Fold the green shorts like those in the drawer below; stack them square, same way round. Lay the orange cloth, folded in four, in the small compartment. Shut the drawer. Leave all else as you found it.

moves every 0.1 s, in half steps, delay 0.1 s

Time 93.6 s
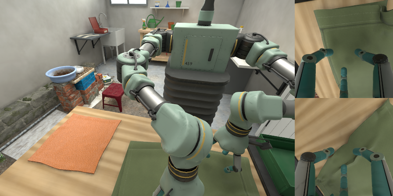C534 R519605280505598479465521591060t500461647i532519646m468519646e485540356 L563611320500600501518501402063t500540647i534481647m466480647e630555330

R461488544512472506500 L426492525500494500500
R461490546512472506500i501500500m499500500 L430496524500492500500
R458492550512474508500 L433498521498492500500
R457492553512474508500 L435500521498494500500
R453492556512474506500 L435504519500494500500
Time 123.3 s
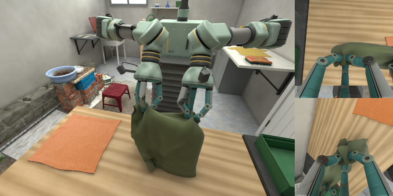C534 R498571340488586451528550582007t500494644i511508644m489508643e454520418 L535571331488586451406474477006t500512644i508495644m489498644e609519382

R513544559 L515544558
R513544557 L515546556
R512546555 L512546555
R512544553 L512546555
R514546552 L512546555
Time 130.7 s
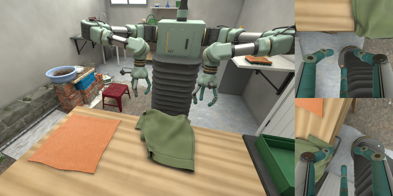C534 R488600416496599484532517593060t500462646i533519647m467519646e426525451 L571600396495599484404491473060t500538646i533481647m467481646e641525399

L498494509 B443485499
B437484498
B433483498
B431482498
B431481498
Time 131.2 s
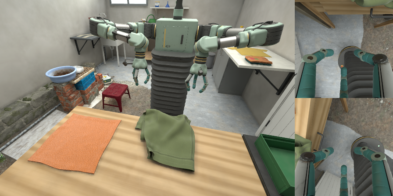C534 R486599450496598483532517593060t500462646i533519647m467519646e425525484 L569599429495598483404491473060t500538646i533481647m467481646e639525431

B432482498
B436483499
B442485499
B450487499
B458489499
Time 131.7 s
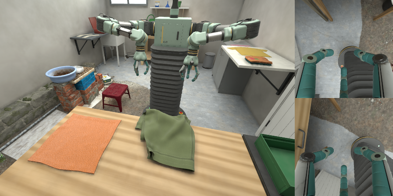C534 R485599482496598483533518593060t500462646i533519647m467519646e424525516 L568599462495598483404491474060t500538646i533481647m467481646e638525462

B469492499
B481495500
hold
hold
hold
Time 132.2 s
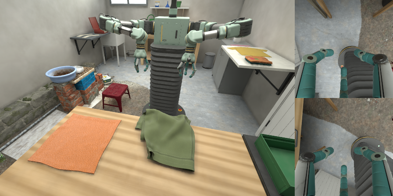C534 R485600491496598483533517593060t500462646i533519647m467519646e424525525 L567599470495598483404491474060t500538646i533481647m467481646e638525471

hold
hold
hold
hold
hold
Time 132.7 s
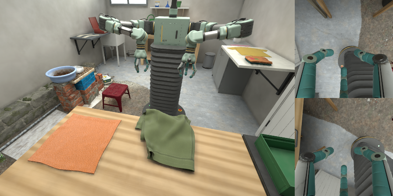C534 R485599491496598483533517593060t500462646i533519647m467519646e424525525 L568599471495598483404491474060t500538646i533481647m467481646e638525471

hold
hold
R500506502e500510500 L500506502e500510500
R501518504e500524500 L501518504e500524500
R501536504e500542500 L501536504e500542500
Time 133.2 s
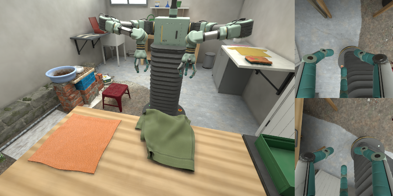C534 R485601491496598483533517593060t500462646i533519647m467519646e424527525 L568601470495598483404491474060t500538646i533481647m467481646e638526471

R501552504e500556498 L501552504e500556498
R500562502e501560496 L500562502e498560499
R500562502e501560496 L500562502e498560499
R500556502e501556498 L500556502e498556499
R500550502e500554500 L500548502e500554500
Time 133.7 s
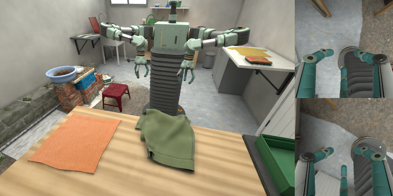C534 R485614491496598483533517593060t500462646i533519647m467519646e424539525 L568614470495598483404491474060t500538646i533481647m467481646e638538471

R500548502e500554500 L500548502e500554500
R500550502e500556500 L500550502e500556500
R500552502e500558498 L500554502e500558500
R500550502e500554498 L500550502e500554500
R500548502e501552498 L500548502e500552500
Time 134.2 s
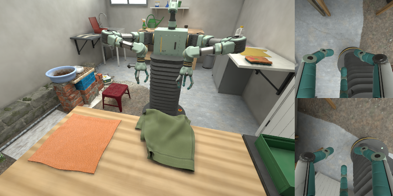C534 R485625491496598483533517593060t500462646i533519647m467519646e424550525 L568625470495598483404491474060t500538646i533481647m467481646e638550471

R500542502e500548500 L500542502e500548500
R500532502e500540502 L500532502e500540502
R500516502 L500516502
hold
hold
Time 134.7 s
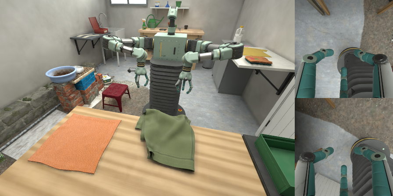C534 R485632491496598483533517593060t500462646i533519647m467519646e424557526 L568631470495598483404491474060t500538646i533481647m467481646e638557471

hold
hold
L500500502
Rt500496500i503502500m497502500 Lt500498500i498501500m502501500
R500494500t500495500i504502500m496502500 L495498497498504499500t500496500i494504499m506503499
R498488500i504502500m496502500 L490496492495510497500t500498500i498501500m502501500
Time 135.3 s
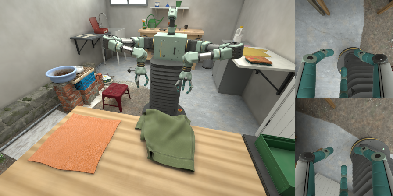C534 R485631491496599483533517593065t500459646i535520647m465520646e424557526 L567632470495598483404491474056t500536646i531482647m469482646e638557471

R493478498498498500500 L480494484490520494500t500495499i493504498m507504498
R491472496 L474492477487526491500t500501500i501499500m499500500
R488468493496498501500 L469490472487532489500m498499501
R487466491496498501500 L466490469485534489500t500502501
R487466489 L463490468485536489500i502499501
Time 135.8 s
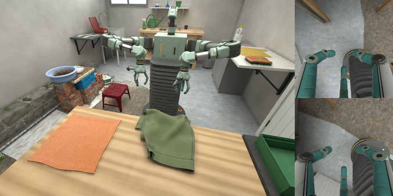C534 R483626489496598481531519593069t500457646i537521646m463521646e423554528 L562630465498597476400496493054t500535646i530483646m470482647e630553469

R487464489497498503500 L463492466483536490500
R489466486497498503500 L463492466483536488500
R489466488 L463494464483536488500
R489468486498498500500 L463494464485536487500
R489468486496498501500 L463496464485536487500
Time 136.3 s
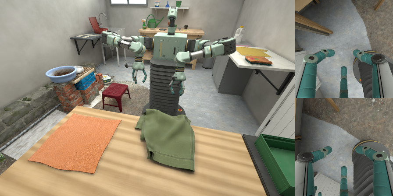C534 R480619486495598480530521593069t500457646i537521646m463521646e422550531 L554629457498594465402506520055t500535647i531482647m469482647e619549467

R488470484 L463496464485536489500
R488470484496498501500 L462496462483536490500
R488472482496498501500 L464496461483536490500
R490472482496496501500 L464496461483536488500
R490474482 L464496461485536487500
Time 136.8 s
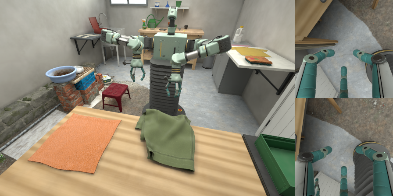C534 R477613482495597477528524593069t500457646i537521646m463521646e421547533 L545628448495589455412518544055t500535647i531482647m469482647e611546466

R490476482499498502500 L462498460485536487500
R490478482499498502500 L464498459485538489500
R489478480497498503500 L464498459483538490500
R491480480496498501500 L464498459483536490500
R491480480494498501500 L462498460483536488500
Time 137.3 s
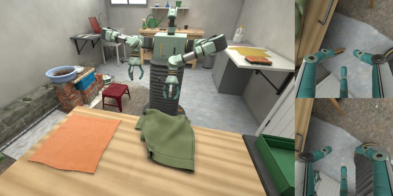C534 R474609478494597475526526593069t500457646i537521646m463521646e421545534 L537628438490584447429531563055t500535647i531482647m469482647e605545466

R491482480494498501500 L461500458484534485500
R489482480493498504500 L461500456483532481500
R491484478493498504500 L463504455484530477500
R490484476493498504500 L461508456482530477500
R492484473492498502500 L461512456482530477500
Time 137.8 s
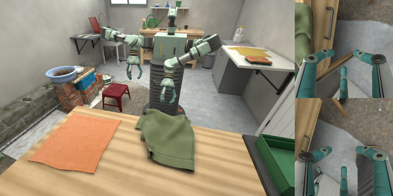C534 R472606473493595471524530592069t500457646i537521646m463521646e422544534 L528629428488579440452548573055t500535647i531482647m469482647e595545466

R491484471492500502500 L461516456482530477500
R491484471492500502500 L462518454482528477500
R491484471492498502500 L462520452482528477500
R491486471492498502500 L462522452482528477500
R493486469492498502500 L460526452482530476500
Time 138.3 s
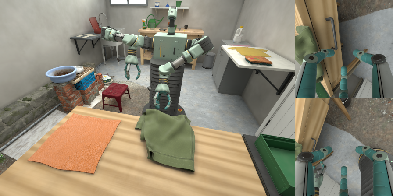C534 R469603466492593465523535591069t500457646i537521646m463521646e422544533 L519634418487573433478564574055t500535647i531482647m469482647e583549467

R493488469493500504500 L460528452482530476500
R492488467493498504500e509494487 L459528450482530477500
R493490469493498504500 L462528454485528479500
R493492471492498502500 L465526455485526479500
R496494474 L471522464488522482500
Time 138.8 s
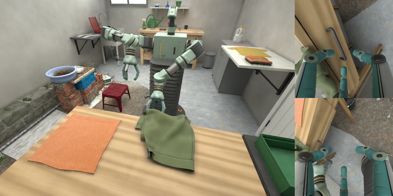C534 R467601459491591461521541589069t500457646i537521646m463521646e423543532 L510640407484567427505574567055t500535647i531482647m469482647e573558468

R497496480496500501500 L479516472489518486500
R499494488 L488506482
L496502493
R502496501498500500500
hold
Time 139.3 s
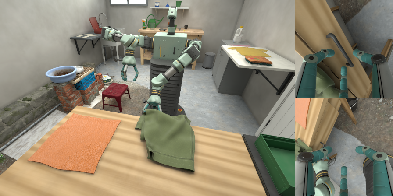C534 R466601456490591459521542588069t500457646i537521646m463521646e424543531 L506643403482564425515577562055t500535647i531482647m469482647e569562469

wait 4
L504498501
hold
hold
hold
L503500497
L502504493
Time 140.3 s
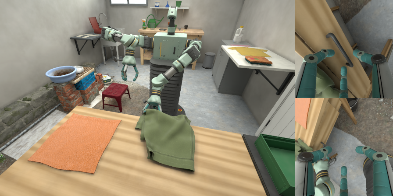C534 R466601456490590459521543588069t500457646i537521646m463521646e424543531 L507643402482564425515577562055t500535647i531482647m469482647e569562469

L501510485
L498516482
L494518477e494546501
L494520475e497554503
L496520474e497556503
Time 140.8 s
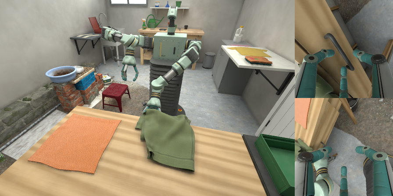C534 R466601456490590459521543588069t500457646i537521646m463521646e424543531 L505647398482564426515577563055t500535647i531482647m469482647e568569469

L498518476e495550505
L500514482e493546504
L499510486500502500500e489534505
Le493522504
L501500498
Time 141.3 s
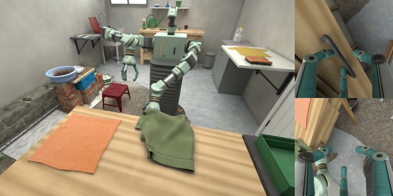C534 R466601456490590459521543588069t500457646i537521646m463521646e424543531 L505650393482565426515576563055t500535647i531482647m469482647e567576469

hold
Lt500495500i496502500m504502500
Li495503500m505503500
Lt500495500
Lt500495500i495503500m505503500
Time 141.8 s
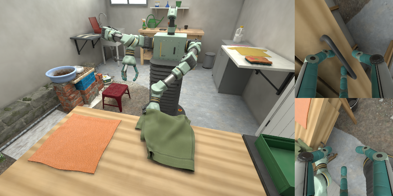C534 R466601456490590459521543588069t500457646i537521646m463521646e424543531 L505650393482564426515576563046t500531647i527484647m473484647e567576469

Lt500495500i495503500m505503500
Lt500495500i495503500m505503500
Lt500495500i495503500m505503500
Lt500495500i495503500m505503500
Lt500495500i495503500m505503500
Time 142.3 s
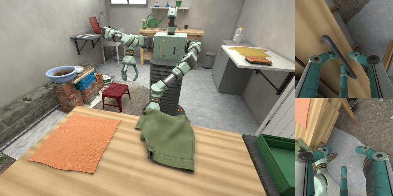C534 R466601456490590459521543588069t500457646i537521646m463521646e424543531 L505650393482564426515576563030t500523647i520488647m480488647e567576469

Lt500495500i495503500m505503500
Lt500495500i495503500m505503500
Lt500495500i495503500m505503500
Lt500495500i495503500m505503500
Lt500495500i495503500m505503500
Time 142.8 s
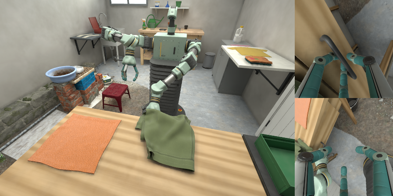C534 R466601456490590459521543588069t500457646i537521646m463521646e424543531 L505650393482564426515576563015t500515647i513492647m487492647e567576469

Lt500495500i494504499m506503499
Lt500495500i494504499m506504499
Lt500495500i494504499m506504499
Lt500495500i494504499m505504499
Li496503499m503503499
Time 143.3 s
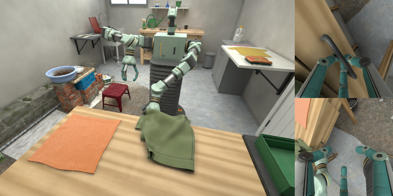C534 R466601456490590459521543588069t500457646i537521646m463521646e424543531 L505650393482564426515576563002t500509647i508494648m492494648e567576469

Lt500488493i484511489m516510489
Lt500478484i472518475m528518475
Lt500470476i464523462m536522462
Lt500472478
Lm534521464
Lm534521465
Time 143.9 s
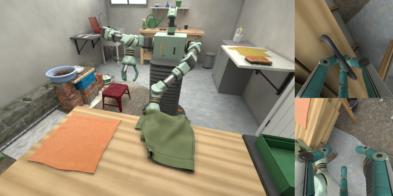C534 R466601456490591459521543588069t500457646i537521646m463521646e424543531 L505651393482565426515576563000t500505645i505495646m495496646e567577469

hold
L502494510
L504494518
L505492530502498500500
L508492543
L512492559506498501500i466522464
L514492569506500501500
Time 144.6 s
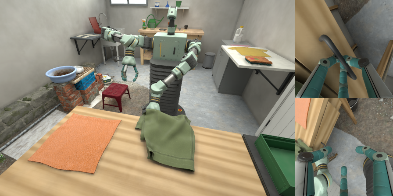C534 R466601455490591459521542588069t500457646i537521646m463521646e423543531 L505651396483565426515576564000t500505645i505495646m495495646e569574469

L516492574508500500500
L516492574508502498500
L516492576510500498500
L516492576510500498500
L516492576508500498500
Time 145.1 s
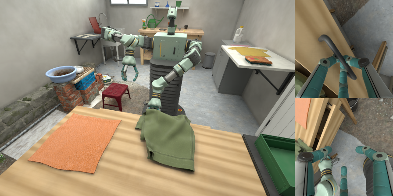C534 R466601455490591459521542588069t500457646i537521646m463521646e423543531 L508651408484570430516572568000t500505645i505495646m495495646e572567467

L516492576508500498500
L516492576508500498500
L516492576510500498500
L516492576510502498500
L516492576510502498500
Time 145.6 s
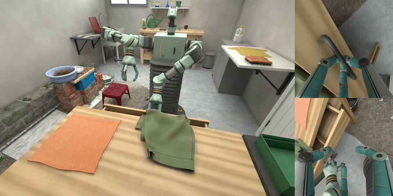C534 R466601455490591459521542588069t500457646i537521646m463521646e423543531 L511651420485574434517568572000t500505645i505495646m495495646e574562467

L516492576510500498500
L516492576508500500500
L517492578508500500500
L517492578510500498500
L517492578510500498500
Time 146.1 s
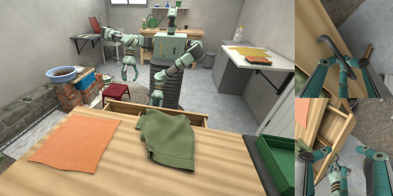C534 R466601455490591459521542588069t500457646i537521646m463521646e423543531 L514651433485577438517564575000t500505645i505495646m495495646e576558467

L516492576510500498500
L516492576510502498500
L517492578510502498500
L517492578510500498500
L517494578510500498500
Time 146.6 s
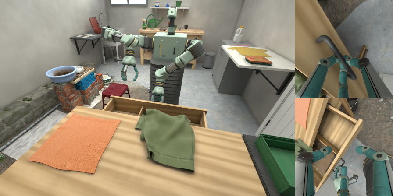C534 R466601455490591459521542588069t500457646i537521646m463521646e423543531 L517651445487581443518559579000t500505645i505495646m495495646e575555468

L517494578510500498500
L517494578510502498500
L517492578510502498500
L516492576510502498500
L516492576508500500500
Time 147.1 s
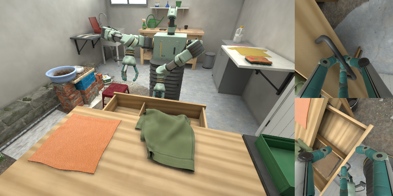C534 R466601455490591459521542588069t500457646i537521646m463521646e423543531 L520651458488584448519553582000t500505645i505495646m495495646e574553468

L516494576508500500500
L517494578508500498500
L517494578510502498500
L517492578510502498500
L517492578510502498500
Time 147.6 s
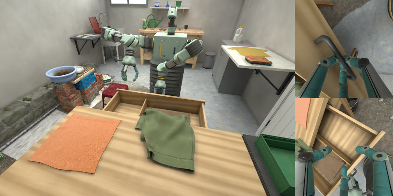C534 R466601455490591459521542588069t500457646i537521646m463521646e423543531 L523651470489587452519549585000t500504645i505495646m495495646e572553469

L516492576510500498500
L516492574510500498500
L514494569
L512494559506502499500
L510494549506502499500
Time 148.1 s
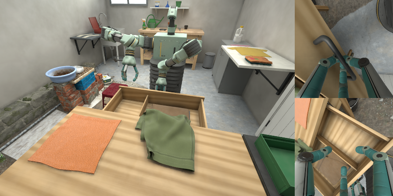C534 R466601455490591459521542588069t500457646i537521646m463521646e423543531 L525651482490590457520544587000t500504645i505495646m495495646e569553470

hold
L506492527
L505492519
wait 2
L503496503500500500500
hold
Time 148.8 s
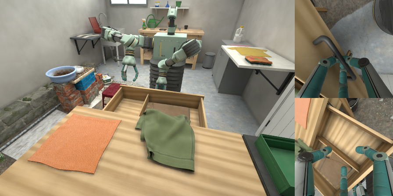C534 R466601455490591459521542588069t500457646i537521646m463521646e423543531 L526651484491590458520543588000t500504645i505495646m495495646e569553470

hold
hold
L502498501
hold
Li467522464
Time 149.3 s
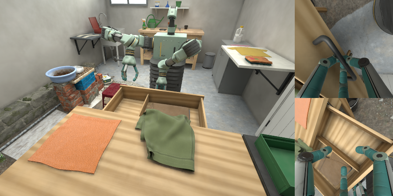C534 R466601456490590459521543588069t500457646i537521646m463521646e424543531 L526652484491590458520543588000t500504645i505495646m495496646e569553470

Lt500474479m533521465
L502498501t500475479i468521464m532521465
Li469521465
Lt500476479m531521465
Li470520466m530520466
Lt500476480i471520466m529520466
Lt500479483i475518471m526518471
